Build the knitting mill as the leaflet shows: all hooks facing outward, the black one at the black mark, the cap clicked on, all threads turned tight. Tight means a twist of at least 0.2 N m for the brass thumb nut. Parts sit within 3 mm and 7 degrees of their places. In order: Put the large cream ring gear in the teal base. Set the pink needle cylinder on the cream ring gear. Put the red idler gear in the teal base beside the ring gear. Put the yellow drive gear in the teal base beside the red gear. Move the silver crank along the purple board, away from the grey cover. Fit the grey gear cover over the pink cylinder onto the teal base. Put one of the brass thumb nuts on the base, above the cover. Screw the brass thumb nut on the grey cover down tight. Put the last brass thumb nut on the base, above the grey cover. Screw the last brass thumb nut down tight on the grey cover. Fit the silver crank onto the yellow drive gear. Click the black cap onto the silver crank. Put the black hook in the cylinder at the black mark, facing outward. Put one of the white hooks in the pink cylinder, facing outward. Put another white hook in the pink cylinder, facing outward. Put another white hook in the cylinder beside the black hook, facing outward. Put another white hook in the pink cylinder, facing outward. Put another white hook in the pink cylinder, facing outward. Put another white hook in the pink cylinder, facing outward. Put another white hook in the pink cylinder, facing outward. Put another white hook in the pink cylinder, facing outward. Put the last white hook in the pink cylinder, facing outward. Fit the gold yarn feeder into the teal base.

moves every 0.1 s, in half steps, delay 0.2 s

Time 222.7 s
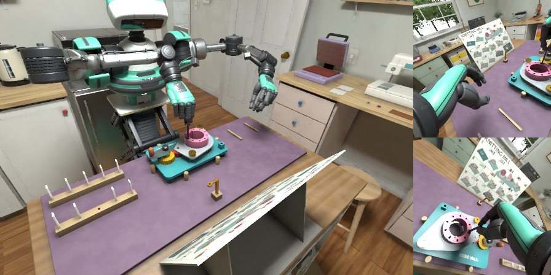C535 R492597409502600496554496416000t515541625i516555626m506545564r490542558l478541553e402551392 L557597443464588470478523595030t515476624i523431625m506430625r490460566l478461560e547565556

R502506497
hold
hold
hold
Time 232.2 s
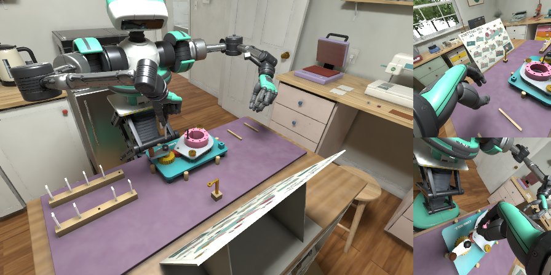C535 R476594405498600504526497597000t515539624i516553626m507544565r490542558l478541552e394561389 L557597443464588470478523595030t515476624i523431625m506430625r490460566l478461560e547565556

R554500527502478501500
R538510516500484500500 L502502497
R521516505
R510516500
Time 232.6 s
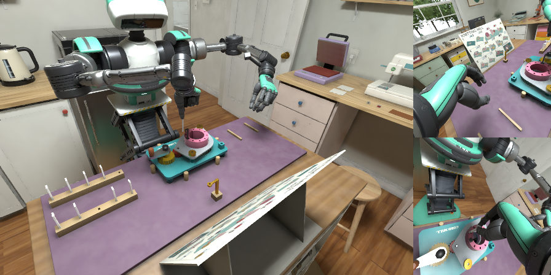C535 R489593414496600505507496600000t515539624i516553626m507544565r490542558l478541552e414560393 L557597443464588470478523595030t515476624i523431625m506430625r490460566l478461560e547565556

R504514498501500498500
R502510497
hold
hold
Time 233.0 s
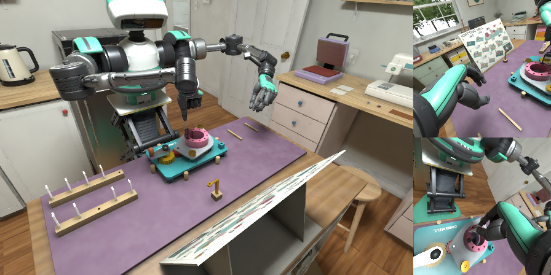C535 R490595415497600505505496600000t515539624i516553626m507544565r490542558l478541552e416562394 L557597443464588470478523595030t515476624i523431625m506430625r490460566l478461560e547565556

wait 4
R506504495501502498500
R506506495501504496500t502509497e472488491
R505508496
R503508495
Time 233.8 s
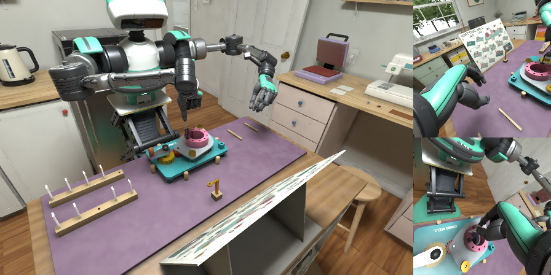C535 R490595415497600505506495600000t515539624i516553626m507544565r490542558l478541552e416562393 L557597443464588470478523595030t515476624i523431625m506430625r490460566l478461560e547565556

hold
R505508496
R504510498
R504514498
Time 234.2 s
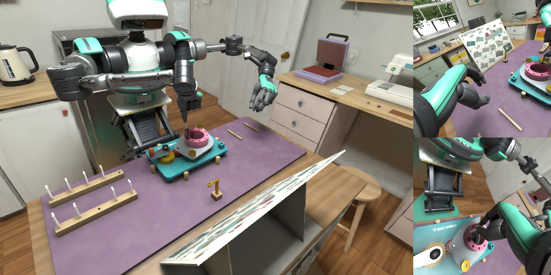C535 R490596414499600505507495600000t515539624i516554626m507544565r490542558l478541552e414562393 L557597443464588470478523595030t515476624i523431625m506430625r490460566l478461560e547565556

R503512495
hold
hold
hold
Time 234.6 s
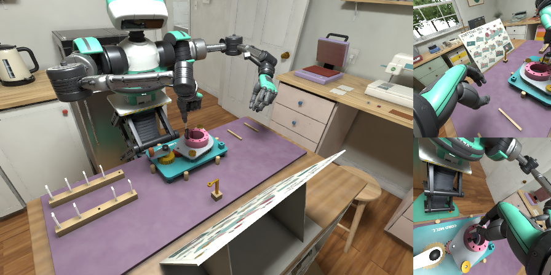C535 R490597415499600505507495600000t515540624i516554626m507544565r490542558l478541552e414562393 L557597443464588470478523595030t515476624i523431625m506430625r490460566l478461560e547565556

R505506493
R505502493
R505498496
R505494496
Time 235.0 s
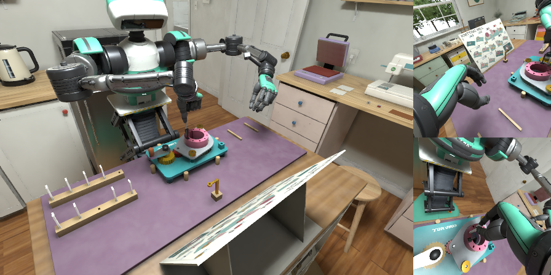C535 R490597414499600505507495600000t515540624i516554626m507544565r490542558l478541552e414562393 L557597443464588470478523595030t515476624i523431625m506430625r490460566l478461560e547565556

hold
hold
hold
hold
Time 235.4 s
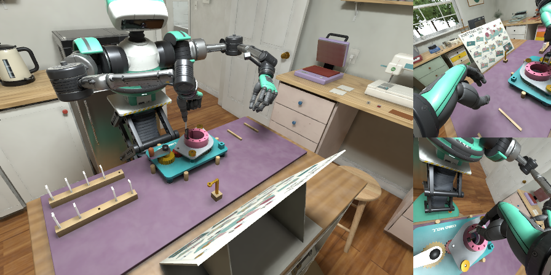C535 R490596414499600505507495600000t515540624i516554626m507544565r490542558l478541552e415562393 L557597443464588470478523595030t515476624i523431625m506430625r490460566l478461560e547565556

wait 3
R503502495504500501500t502507498
R503502495506498502500
R505504493507496500500
R506504495507496500500
hold
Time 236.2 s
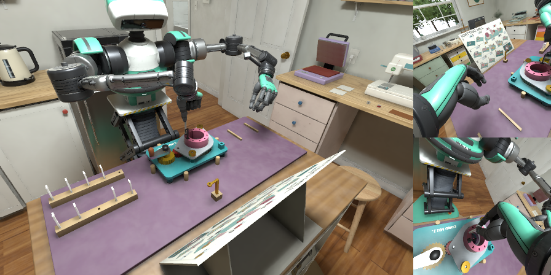C535 R490596414498600507506493600000t516539624i516553626m507544565r490542558l478541552e415563393 L557597443464588470478523595030t515476624i523431625m506430625r490460566l478461560e547565556

R505506496
hold
R503508495
R503510495
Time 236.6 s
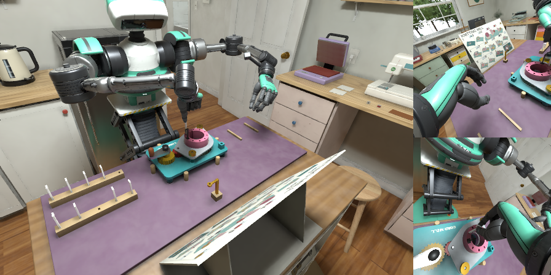C535 R490597414498599510505490599000t516539624i516553626m507544565r490542558l478541552e416564393 L557597443464588470478523595030t515476624i523431625m506430625r490460566l478461560e547565556

R503514495
hold
hold
R505502496
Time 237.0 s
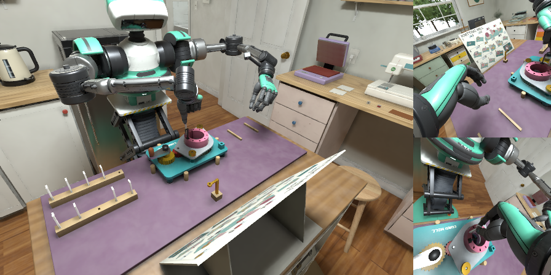C535 R490598414498599510505490599000t516539624i516553626m507544565r490542558l478541552e416564393 L557597443464588470478523595030t515476624i523431625m506430625r490460566l478461560e547565556

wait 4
R505502496
hold
hold
R505510496
R505518496
R505528496e478496493
R503530495
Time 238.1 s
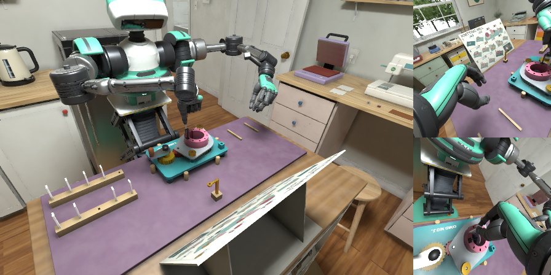C535 R490599414498599510505490599000t516539624i516553626m507544565r490542558l478541552e416565393 L557597443464588470478523595030t515476624i523431625m506430625r490460566l478461560e547565556

R503526495
R503518495
R505510496t500508498i501491497
R505506496
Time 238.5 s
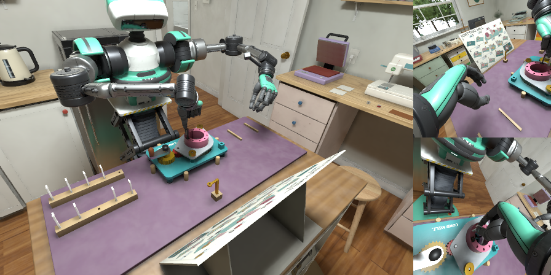C535 R490604414498599510505490599000t516539624i516553626m507544565r490542558l478541552e415566393 L557597443464588470478523595030t515476624i523431625m506430625r490460566l478461560e547565556

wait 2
Rt501506499i501493498
Rt500502499i500498499
Rt500499500i500501500
Rt500498500i500501500
Rt500498500i500502500
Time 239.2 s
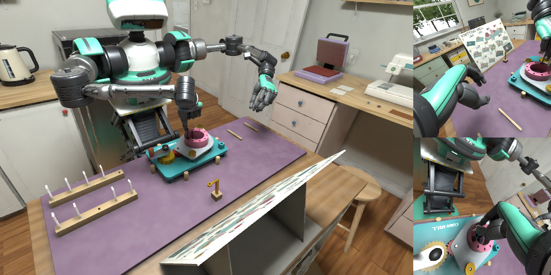C535 R490604414498599510505490599000t515539625i516554626m507544565r490542558l478541552e415567393 L557597443464588470478523595030t515476624i523431625m506430625r490460566l478461560e547565556

Rt500497500i500502500
Rt500495500i499506500m500500502r500500501l500499501
Rt500497500i499505500r500498503l501498503
Rm500497504r500499506l501497503
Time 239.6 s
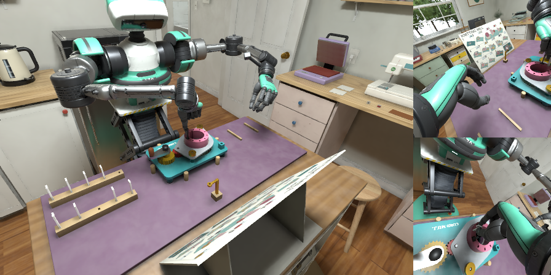C535 R490605414498599510505490599000t515537625i516556626m507544565r490542558l478541552e415567393 L557597443464588470478523595030t515476624i523431625m506430625r490460566l478461560e547565556

Ri500501500m500498505l501499505
Rr500500504
R503494495
R502482494m500500502r500500502l500500502
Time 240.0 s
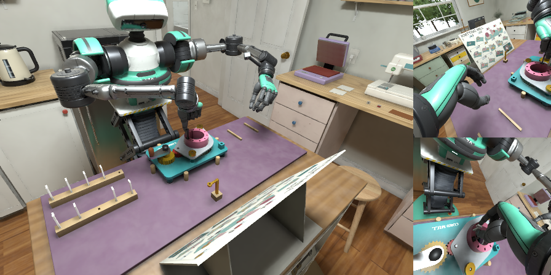C535 R490605414498599510505490599003t515534625i515560626m507542569r490540563l479538555e415567393 L557597443464588470478523595030t515476624i523431625m506430625r490460566l478461560e547565556

R497468486500504500500m500500502
R488466475499510502500
R473478450497520501500m499501502r500500501l500500501e434476484
R460498431497530501500e411484481
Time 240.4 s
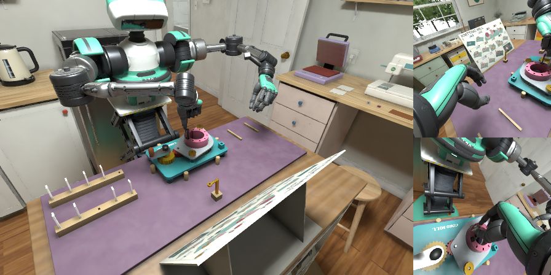C535 R490601414498599510506490599003t515534625i516560626m507542572r490540565l479539559e415565393 L557597443464588470478523595030t515476624i523431625m506430625r490460566l478461560e547565556

R451514416497536501500e399492481
R447522411496538502500m500501501
R446524409494538501500
R448524409494538501500
